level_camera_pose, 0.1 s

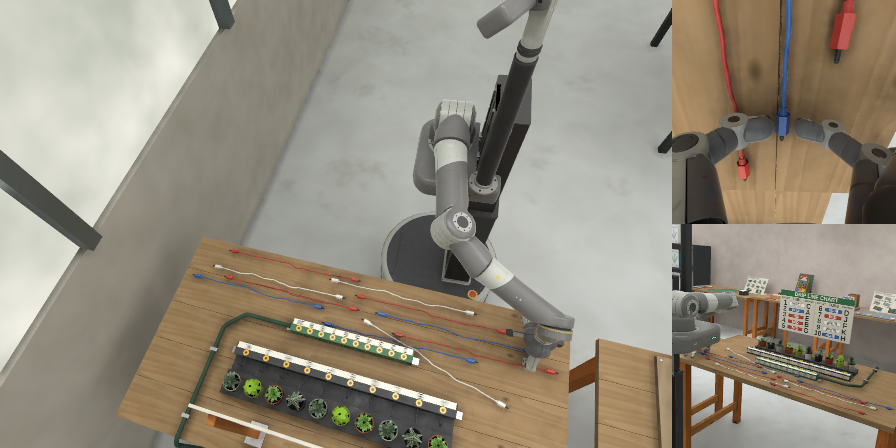R 505 1533 364, 0 100 0, 29 0 96, 20, tips 0 -23 158, 30 125 156, 0 20 160, -30 125 157. Base. Camera 1547, -8 86 50, 100 9 0
R626883341500600500529500596020t500500500i500500500m500500500r500500500 B500500500

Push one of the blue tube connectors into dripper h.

R626886341500600500529500596019m500501500r500500499
